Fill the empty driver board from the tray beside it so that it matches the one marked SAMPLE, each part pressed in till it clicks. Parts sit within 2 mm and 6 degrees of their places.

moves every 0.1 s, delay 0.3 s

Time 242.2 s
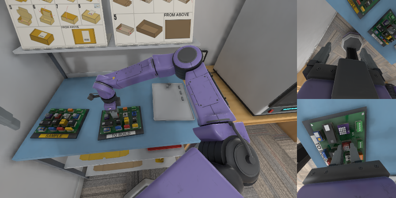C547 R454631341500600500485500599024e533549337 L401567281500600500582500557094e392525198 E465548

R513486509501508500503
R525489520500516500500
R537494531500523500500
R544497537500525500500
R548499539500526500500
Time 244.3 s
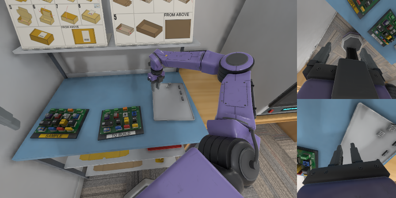C547 R515626390499600501585500552027e576554334 L401567281500600500582500557094e392525198 E465548

R525501520508513502500
R525501520508513502500
R524502520508513502500
R521503518507513502500
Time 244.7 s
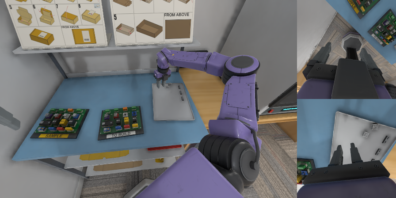C547 R524627397499600508592498539027e581556332 L401567281500600500582500557094e392525198 E465548

R518505515506513502500
R517506513504513503500
R515507512503513503500
R512508510501517503500
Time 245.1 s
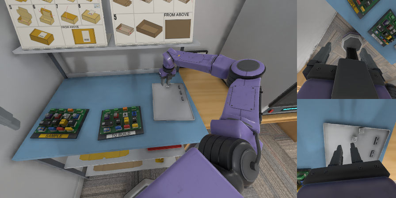C547 R531627403498599517597497525027e585558330 L401567281500600500582500557094e392525198 E465548

R508509507499519503500
R504507504499516503500
hold
hold
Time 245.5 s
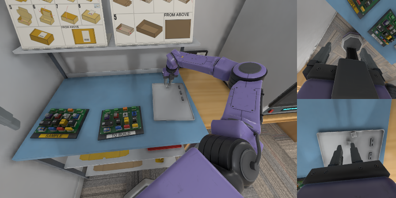C547 R536630407498598520600500509027e586560330 L401567281500600500582500557094e392525198 E465548

hold
hold
hold
hold
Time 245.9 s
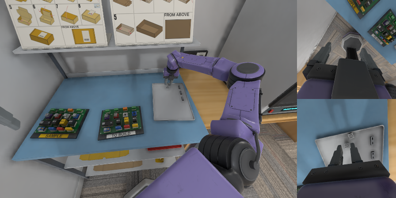C547 R536631408498598519600502497027e585560330 L401567281500600500582500557094e392525198 E465548

R500502499498501500500
R500505498496501499500
R500508499492501499500
R500511499489500499500
R500514500487500499500
R500516500487500499500
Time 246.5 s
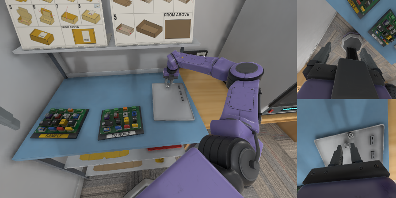C547 R536633407499599514600501496027e584560331 L401567281500600500582500557094e392525198 E465548

R499514500490500499500
R500510500
hold
hold
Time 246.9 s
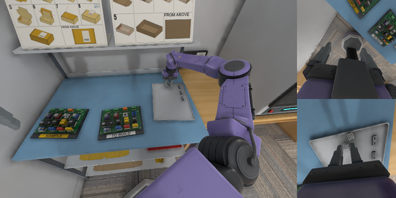C547 R537637407500600502600500496027e576560335 L401567281500600500582500557094e392525198 E465548

hold
R500500500500500500473
hold
hold
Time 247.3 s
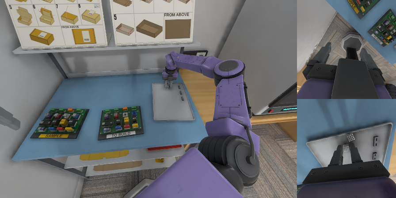C547 R536638407500600500600500496027e574561336 L401567281500600500582500557094e392525198 E465548

hold
R500499499
R499493499503500500500
R499485499507499501500
R495474495513498501500
R488466488517497501500
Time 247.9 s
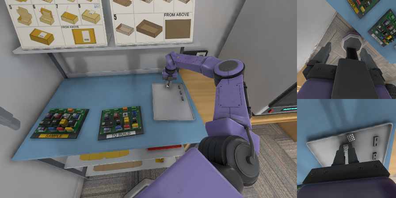C547 R536638407500600500600500496015e575560336 L401567281500600500582500557094e392525198 E465548

R475466476510497501500
R463472465499497500500
R455482458488497499500
R451491455484497498500
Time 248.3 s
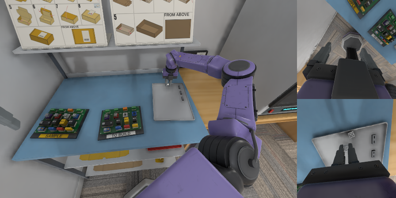C547 R534630405499599514600501499015e584558331 L401567281500600500582500557094e392525198 E465548

R450497453487497498500
R450500452492497499500
R451500452496497500500
R451500452498496500500
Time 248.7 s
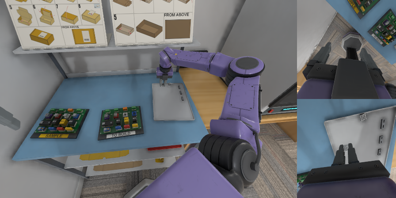C547 R521624393500600505600500502015e579554333 L401567281500600500582500557094e392525198 E465548

R451500452499496500500
R450500452
R450500453500497501500
R450500453500497501500
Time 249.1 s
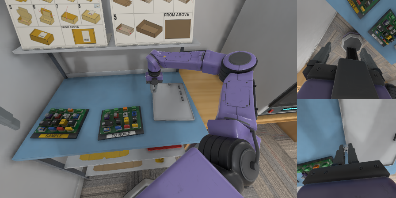C547 R505624378501600500600499505015e573551334 L401567281500600500582500557094e392525198 E465548

R451500453500496501500
R450500452
R450502452499497500500
R452504454499497500500
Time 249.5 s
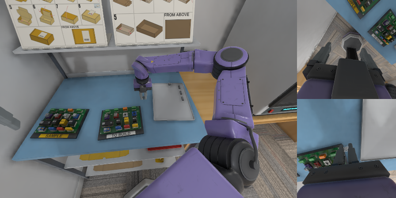C547 R489624363501600500600499509015e564548336 L401567281500600500582500557094e392525198 E465548

R460509461499497500500
R469512470500497501500
R482512482
R491510492
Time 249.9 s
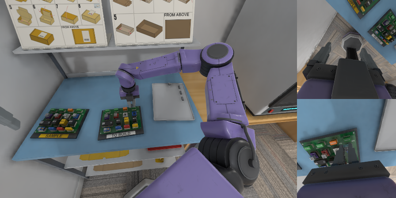C547 R473625348501600500599499512015e551546338 L401567281500600500582500557094e392525198 E465548

hold
hold
hold
hold
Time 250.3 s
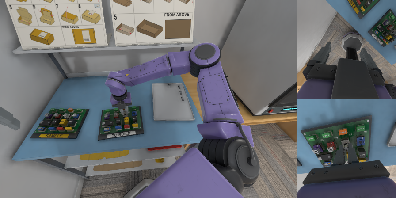C547 R467629342500600500599500514015e546548338 L401567281500600500582500557094e392525198 E465548

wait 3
R500501501
R500503501
R500505501
R500507500
R500511500
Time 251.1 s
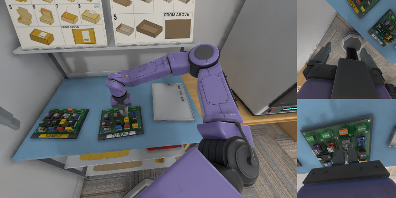C547 R467629342500600500599500514015e546548338 L401567281500600500582500557094e392525198 E465548

R500515500
R500514500
R500510501
R500504501
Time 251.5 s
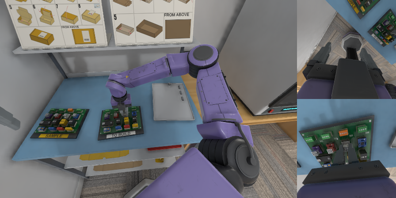C547 R467631342500600500599500514015e546549339 L401567281500600500582500557094e392525198 E465548

R500499501499499499500
R500497501
hold
hold
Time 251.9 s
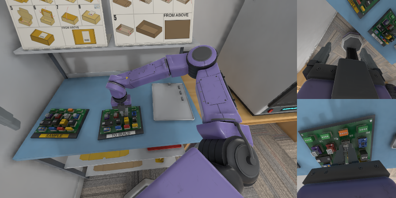C547 R466632343500600500599500514015e545549339 L400567281500600500582500557094e391525199 E465548

hold
hold
R500497500500500500510
R500497500500500500509
R501498500
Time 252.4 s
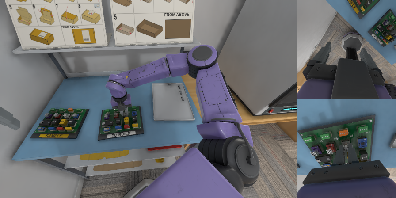C547 R467632342501600499599499515015e546549338 L401567281500600500582500557094e392525198 E465548

hold
R500500500
R500494500
R502488502500500500504
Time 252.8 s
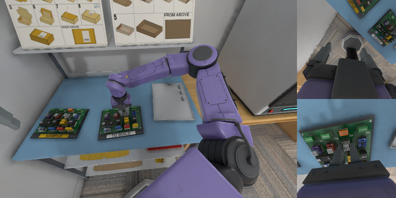C547 R467631342501600499599499515024e546549338 L401567281500600500582500557094e392525198 E465548

R511486511
R523488522
R535493535500499500500
R544497543
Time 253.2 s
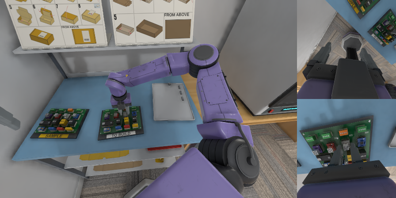C547 R468628343501600499599499515028e547548338 L401567281500600500582500557094e392525198 E465548

R548499547
R550500548501499500500
R549500548
R549500549501498500500
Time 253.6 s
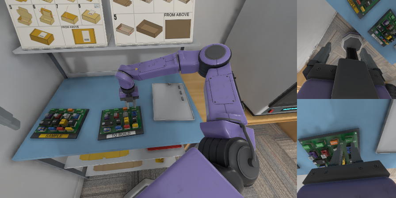C547 R482626357500600499599500516028e558548337 L401567281500600500582500557094e392525198 E465548

R550500549
R550500549
R550500549500499499500
R550500549
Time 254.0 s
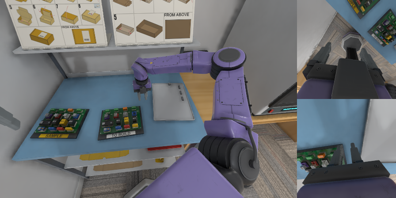C547 R495626371500600500598500518028e569551336 L401567281500600500582500557094e392525198 E465548

R550500549503499500500
R550500549506499500500
R550500549512499501500
R550500549517499501500
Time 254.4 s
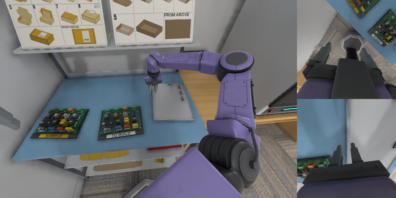C547 R512626386500600500598500519028e575553334 L401567281500600500582500557094e392525198 E465548

R549501549521499501500
R548502548522499501500
R542506542519499501500
R535509535514499501500
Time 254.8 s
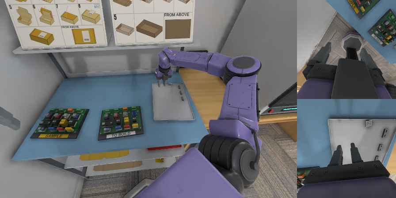C547 R530627404498598518598498520028e582556331 L401567281500600500582500557094e392525198 E465548

R523512523
R513511514503499500500
R505507506
hold
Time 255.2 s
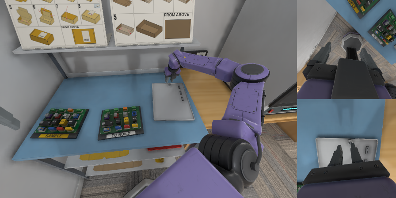C547 R540630414497595532598496520028e588561329 L401567281500600500582500557094e392525198 E465548

hold
hold
hold
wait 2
R500503499498500500500
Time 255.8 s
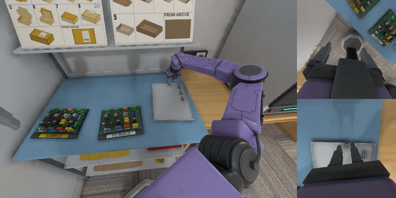C547 R541631415497595532598496521028e588561329 L401567281500600500582500557094e392525198 E465548

R500506499496500499500
R500510499492500499500
R500511500489500498500
R500511500485500498500
R500511500483500498500
R500510500482500499500
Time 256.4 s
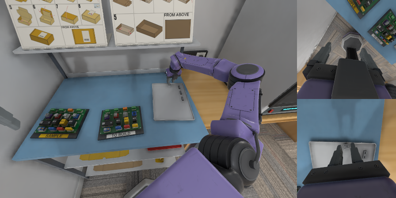C547 R541634415498597523598496521028e584561331 L401567281500600500582500557094e392525198 E465548

R499509500482500499500
R498507500487500499500
R498506499
hold
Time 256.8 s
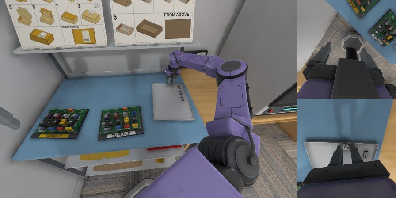C547 R542637415500600506598499522028e573561337 L401567281500600500582500557094e392525198 E465548

hold
hold
R500501500500500500472
hold
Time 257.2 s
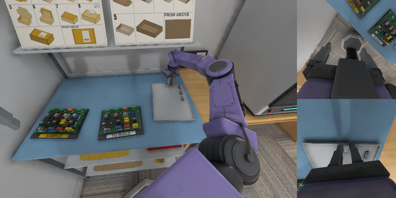C547 R541638415500600500598500522028e568562339 L401567281500600500582500557094e392525198 E465548

hold
hold
R501500501501500500500
R501498501505500500500
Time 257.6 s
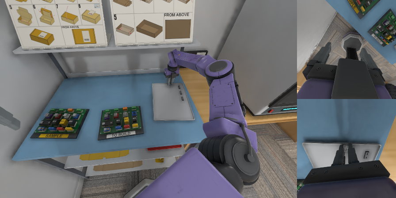C547 R541638415500600500598500522015e568562339 L401567281500600500582500557094e392525198 E465548

R501494501510500501500
R501491500514500501500
R499486498517500502500
R495477493519501502500
R487469486519501503500
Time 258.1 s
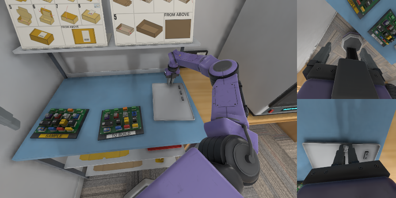C547 R541637415500600508598498522015e574561336 L401567281500600500582500557094e392525198 E465548

R477468474509501502500
R467473463497501501500
R461483455485501499500
R457491451479501498500
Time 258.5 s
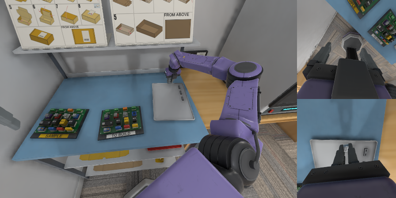C547 R538629412498596527598497520015e587559329 L401567281500600500582500557094e392525198 E465548

R456497449478501498500
R456499448481501498500
R456500448487501499500
R455500448
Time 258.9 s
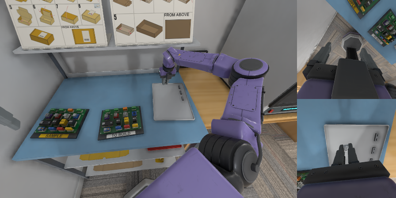C547 R524625395499600508598499519015e582554331 L401567281500600500582500557094e392525198 E465548

R456500448497501500500
R456500448
R456500448499501500500
R456501448499501500500
